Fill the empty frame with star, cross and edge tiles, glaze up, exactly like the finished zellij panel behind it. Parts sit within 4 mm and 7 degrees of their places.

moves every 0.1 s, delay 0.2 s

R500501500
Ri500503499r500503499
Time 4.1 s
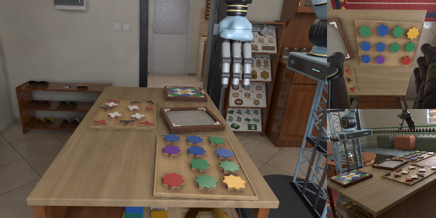C520 R552541447499600500498500400152t500408676i530590678m500590678r470590678e620408514

Ri500513494r500513494
Ri500520490r500520490
Ri500528483r500528483
Ri500521485r500521485
Ri500511491r500511491
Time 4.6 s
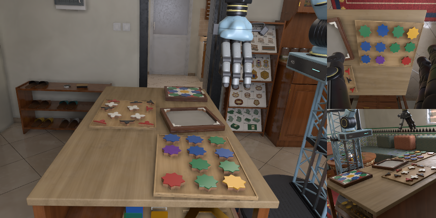C520 R552541447500600500498500400152t500408676i530606671m500590678r470606671e620408514

Ri500505496r500505496
Ri500503497r500503497
Ri500507494r500507494
R498500503t500504500m500497500
R495500508t500507500m500493500
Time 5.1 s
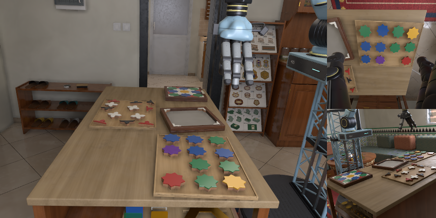C520 R552541447500600500498500400152t500407676i530619662m500590678r470619662e620408514

R490502517t500510500m500490500
R484507527t500510499m500490499
R477513537t500509499m500490499
R472517543500499500500t500508500m500490500
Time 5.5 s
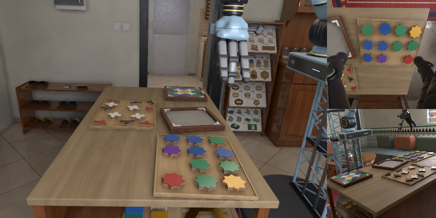C520 R549541452499600500498500400141t500416676i530625657m500581679r470625657e619408516

R470520546t500507500m500490500
R471521547t500506500m500489500
R471521547t500507500m500489500
R470520547t500507500m500489500
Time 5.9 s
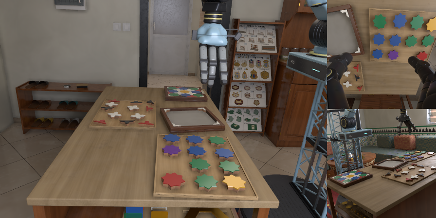C520 R538548469500600500499500400119t500426676i530625657m500568678r470625657e614410523

R470520546t500508499m500489500
R471521546500499500500t500508499m500489500
R471521546t500509500m500488500
R471521547t500509500m500488500
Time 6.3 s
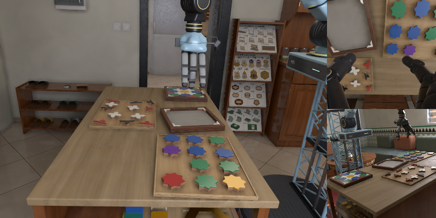C520 R525556489500600500499500400097t500434676i530625657m500554678r470625657e606416531

R471520547t500509500m500488500
R471520546t500509500m500489500
R470521546t500509500m500495500
R471521546t500510500m500495500
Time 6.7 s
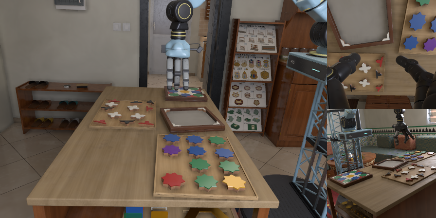C520 R513565508500600500500500400074t500444676i530625657m500540678r470625657e597423540

R471521547500499501500t500511500m500495500
R471521547t500512500m500496500
R472522544t500512500
R475521538t500503500i500499500m500494499r500499500
